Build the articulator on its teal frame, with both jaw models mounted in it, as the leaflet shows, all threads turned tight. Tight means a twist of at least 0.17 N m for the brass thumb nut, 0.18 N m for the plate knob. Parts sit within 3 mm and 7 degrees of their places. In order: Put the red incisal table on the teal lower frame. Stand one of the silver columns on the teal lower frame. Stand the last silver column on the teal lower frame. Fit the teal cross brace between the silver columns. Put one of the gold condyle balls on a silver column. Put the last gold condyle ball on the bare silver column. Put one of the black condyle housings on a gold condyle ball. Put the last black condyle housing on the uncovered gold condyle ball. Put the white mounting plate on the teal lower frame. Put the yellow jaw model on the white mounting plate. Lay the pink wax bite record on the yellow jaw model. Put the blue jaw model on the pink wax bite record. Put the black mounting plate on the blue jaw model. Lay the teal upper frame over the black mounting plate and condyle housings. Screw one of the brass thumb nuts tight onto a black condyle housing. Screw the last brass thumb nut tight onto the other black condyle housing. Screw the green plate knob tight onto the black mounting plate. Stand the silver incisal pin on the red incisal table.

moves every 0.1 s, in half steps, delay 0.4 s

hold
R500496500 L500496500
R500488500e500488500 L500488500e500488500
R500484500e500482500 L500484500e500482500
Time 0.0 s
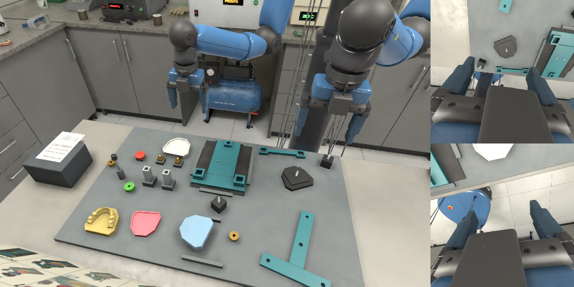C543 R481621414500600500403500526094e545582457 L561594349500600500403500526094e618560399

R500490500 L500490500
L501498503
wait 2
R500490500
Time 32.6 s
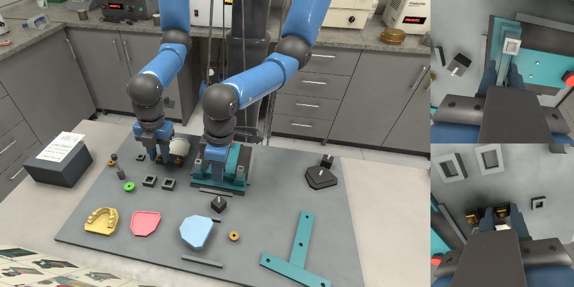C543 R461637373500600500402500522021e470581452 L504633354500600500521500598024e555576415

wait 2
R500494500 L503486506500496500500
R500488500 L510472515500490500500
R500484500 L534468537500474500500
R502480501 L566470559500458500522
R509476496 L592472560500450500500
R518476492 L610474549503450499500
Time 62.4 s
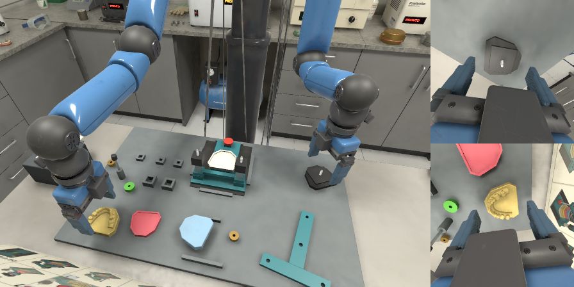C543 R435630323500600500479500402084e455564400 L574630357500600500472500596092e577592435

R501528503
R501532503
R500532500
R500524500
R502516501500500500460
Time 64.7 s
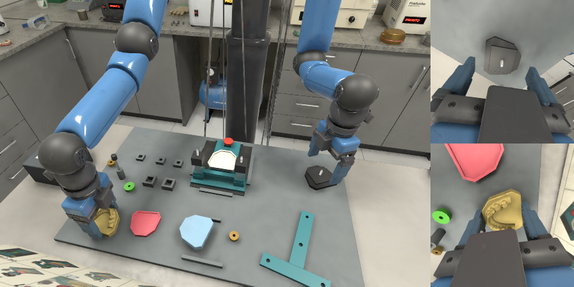C543 R435639323500600500479501402064e455562398 L574630357500600500472500596092e577592435

R551474585500500500500
R558478594
R567482598
R573486600
R577490597
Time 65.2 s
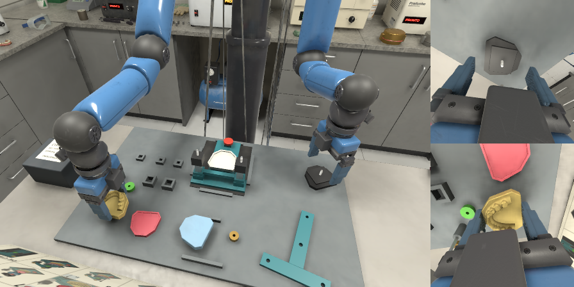C543 R441633333500600500479500402064e459575412 L574630357500600500472500596092e577592435

R582494591
R591498584
R599502573
R607504554
R615508532501498498500
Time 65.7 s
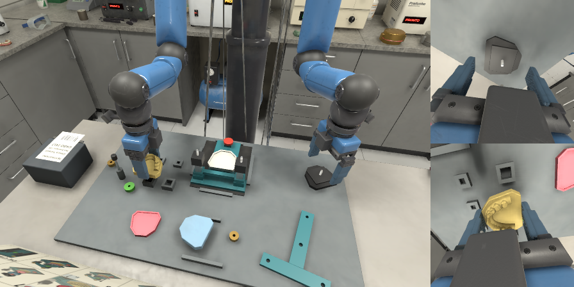C543 R460628360500600499479499402064e469588438 L574630357500600500472500596092e577592435

R616512505
R609512476
R589512462
R558510466
R530508475
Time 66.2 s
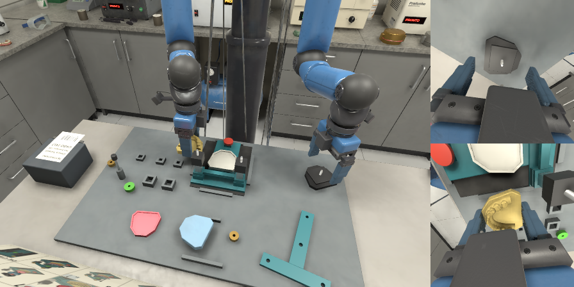C543 R487628377499600500480500402064e473591453 L574630358500600500472500596092e577592435

hold
hold
R500498500
hold
hold
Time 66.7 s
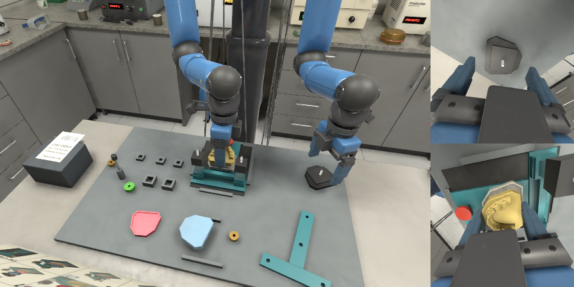C543 R507632370500600500480500402064e479589443 L575630357500600500472500596092e577592435

L500500500
R501500498
hold
R500500500
hold
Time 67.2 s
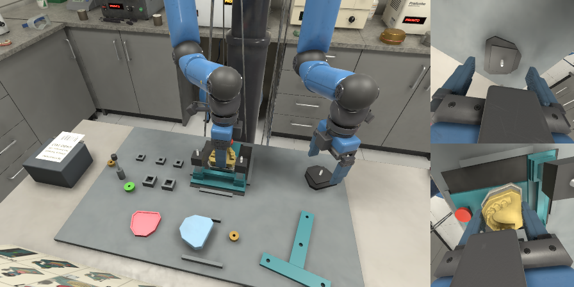C543 R508632370500600500480500402064e479589443 L574630357500600500472500596092e577592435

hold
R499500502500496500500
R501502503502494501500
R501504503
R500506500
R500508500
